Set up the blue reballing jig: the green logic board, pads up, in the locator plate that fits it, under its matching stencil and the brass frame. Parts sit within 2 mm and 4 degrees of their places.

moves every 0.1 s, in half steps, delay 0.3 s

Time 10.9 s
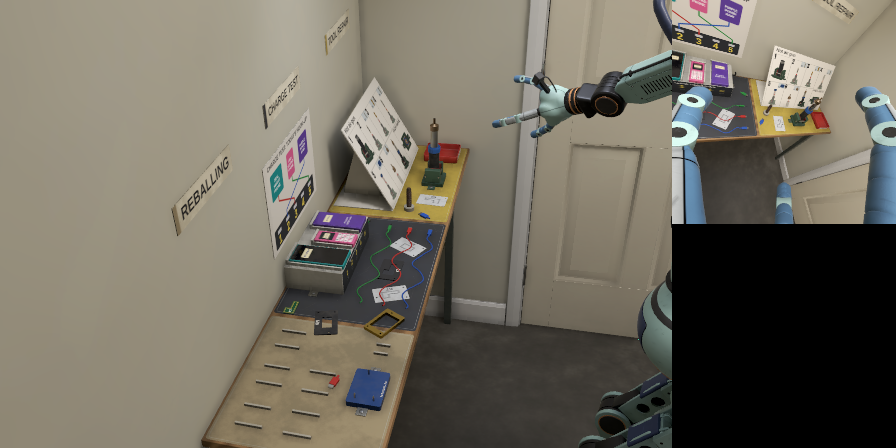C533 R596689655435540565571500570142t500418647i571541647m429541647e686623556

hold
B503500500
B513501500
B525503500
B537504500
B548505500
B556506500
B560507500
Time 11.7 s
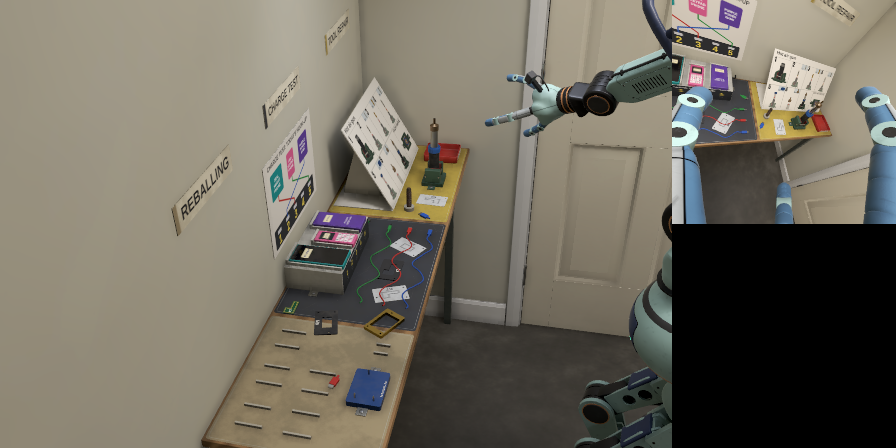C533 R589688658435540565571500570142t500418647i571541647m429541647e681624558

B563507500
B563507500
B559506500
B554506500
B547505500
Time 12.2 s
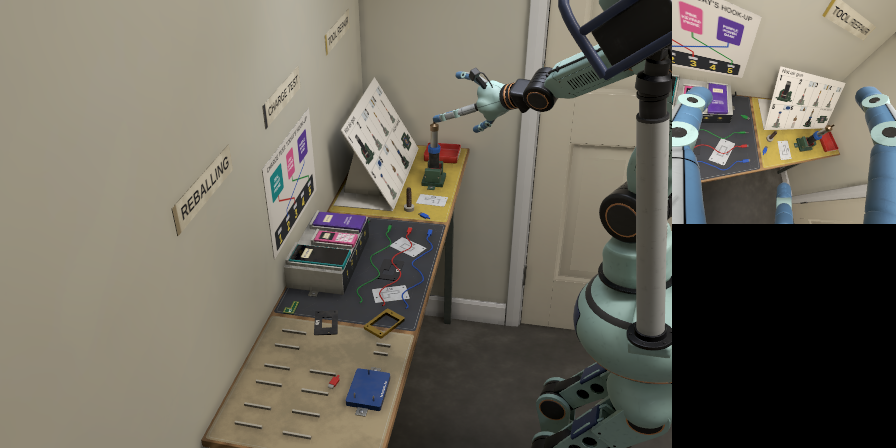C533 R558689669435540565571500570142t500418647i571541647m429541647e652623568

B538504500
B527503500
B514502500
hold
hold
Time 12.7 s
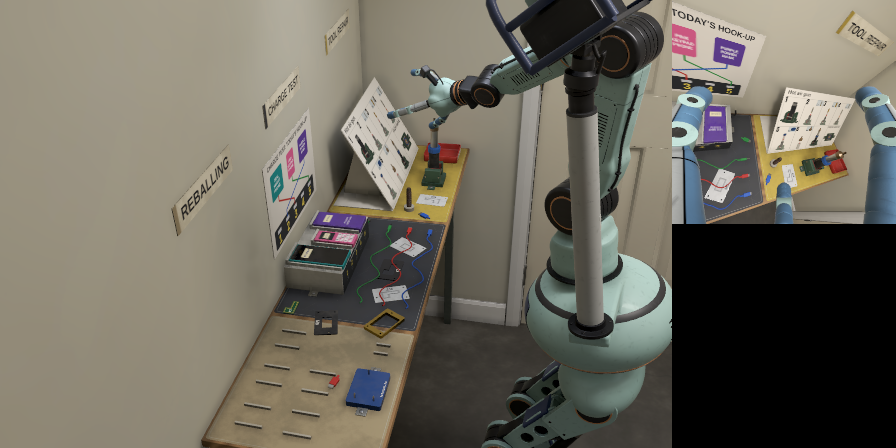C533 R533689678436541565571500570142t500418647i571541647m429541647e626623577

hold
hold
hold
hold
hold
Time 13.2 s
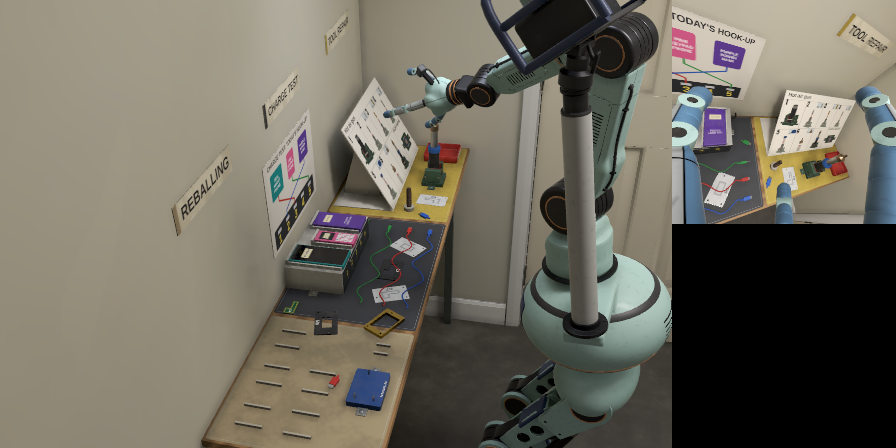C533 R532689678435540565571500570142t500418647i571541647m429541647e623624578

R496508501501498494500t500505500i495497500m505497500
R491518505502496488500t500512500i490494500m510494500
R484528510501494482500i490494500m510494500
R480538509500490474500t500509499i491495499m509495499
R477552509501486466500t500506500i491495500m509495500
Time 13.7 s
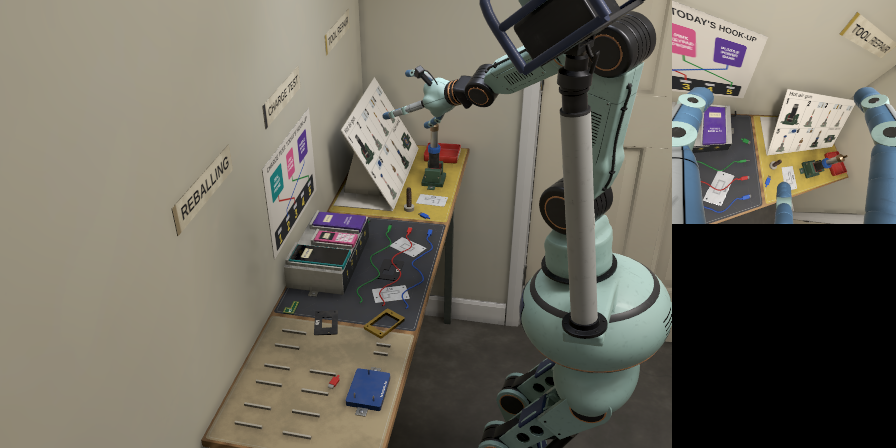C533 R532690678436542564570498571141t500421647i568539647m432539647e622623579

R475560508501484464500t500506500i490495500m510495500
R481546505502486474500t500506500i490494500m510494500
R490530501500490484500t500507500i490494500m510494500
R494522499499492490500t500508500i490494500m510494500
R492520501501492490500t500508500i491495500m509495500
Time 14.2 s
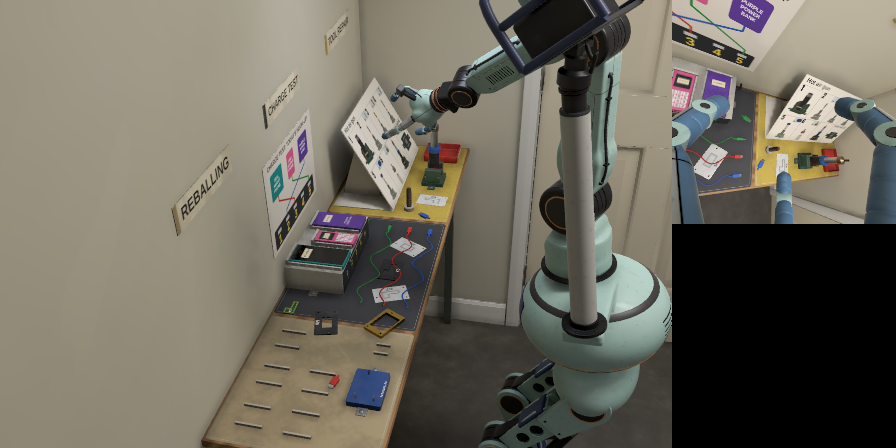C533 R526703681443558558559479578107t500435647i552530647m448530647e614622589

R494514501t500508500i496498500m504498500
R498506500498498498500t500508500i497498500m503498500
Rt500509500
R500500500t500502500i492496499m508496499
Rt500514498i478487494m522487494
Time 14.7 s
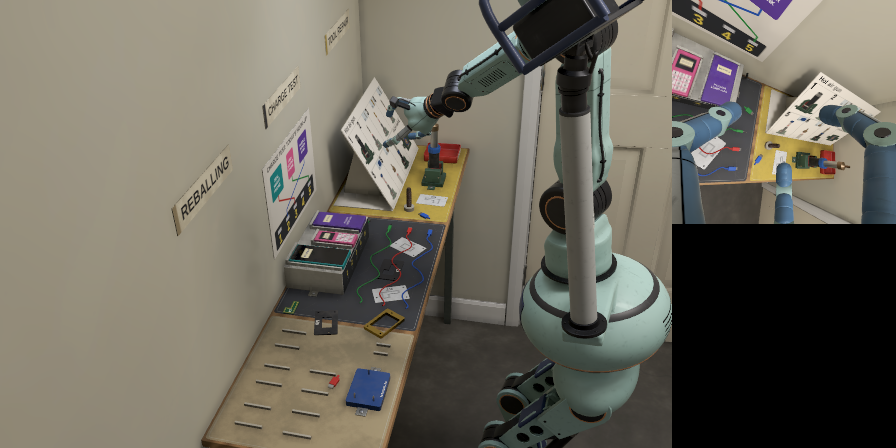C533 R524708681445562556552473581082t500447647i540523647m460523647e610622593

Rt500508499i492495498m508495498
Rt500501500i507504501m493504501
hold
hold
R502502498
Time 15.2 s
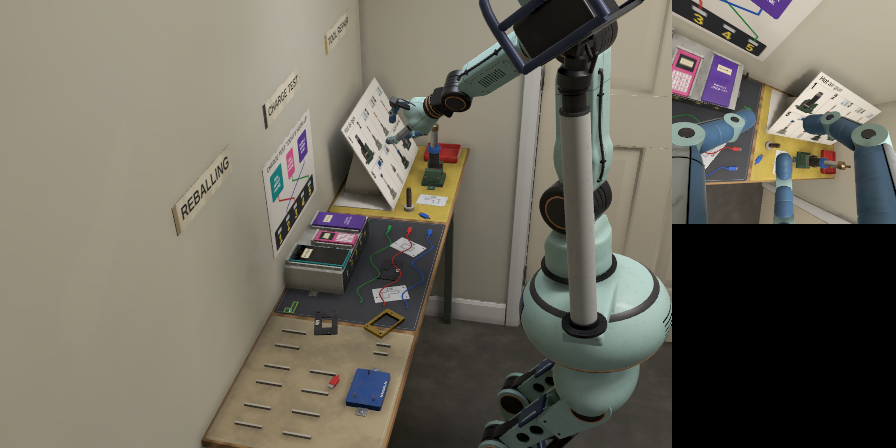C533 R524708681445562556552473581051t500461646i526515644m473515644e610622594

Rt500499500
hold
hold
R500500500500500500500
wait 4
R502516502499498490500
R503534505499496480500
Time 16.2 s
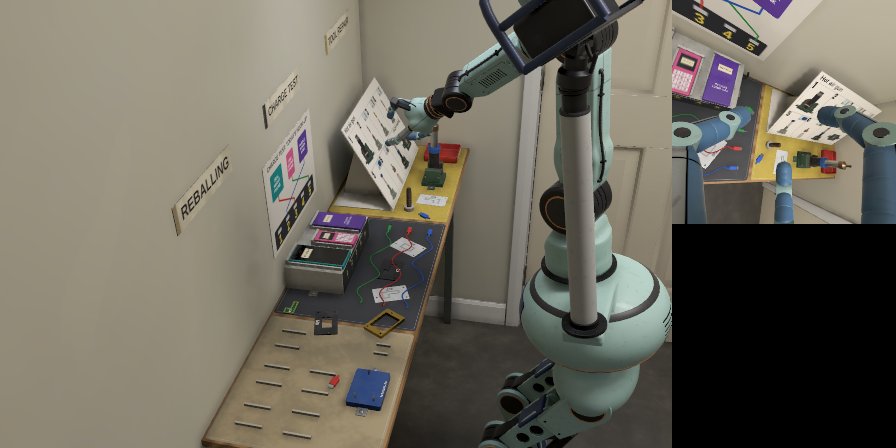C533 R524709681445562556552474581074t500455646i539522647m461522647e610622593

R493546503498490473500
R484556500499482467500
R473566494499472464500
R467576489499464462500
R472582484496462461500
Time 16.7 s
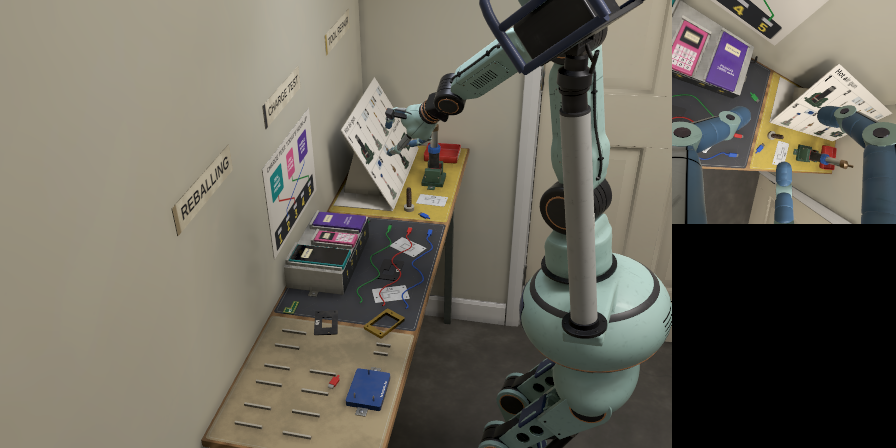C533 R524717681453571553543466584074t500455646i539522647m461522647e606623597

R479588477492462458500
R484590469492462460500
R489588464489462464500
R494588461487460466500
R494586457484460467500
